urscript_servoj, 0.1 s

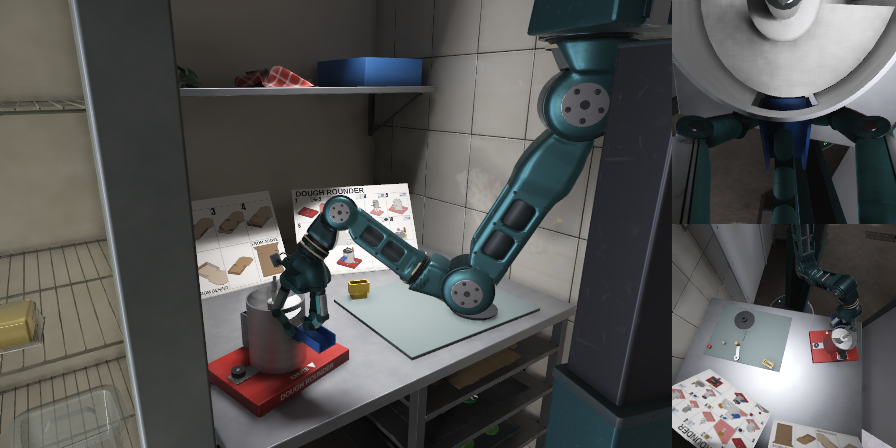R joints -56 18 105 21 -88 152, 290 385 142, 1 1 -100, 1 -100 -1, 27, tips 0 -31 152, 29 17 152, -1 1 140. Torso joints 759. Base. Camera -501 546 601, 92 -26 -29, -27 -96 -1
servoj([-0.9803, 0.3090, 1.8382, 0.3694, -1.5338, 2.6469])
rq_move(208)
set_thumb([0.000, -0.031, 0.152])
set_index([0.029, 0.017, 0.152])
set_middle([-0.001, 0.001, 0.140])
set_torso([0.759])
set_base([0.000, 0.000, 0.0000])

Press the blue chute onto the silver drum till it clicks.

servoj([-0.9805, 0.3044, 1.8222, 0.3695, -1.5153, 2.6398])
rq_move(234)
set_thumb([0.000, -0.006, 0.141])
set_index([-0.005, 0.002, 0.135])
set_middle([-0.001, 0.001, 0.141])
set_base([0.000, 0.000, 0.0003])
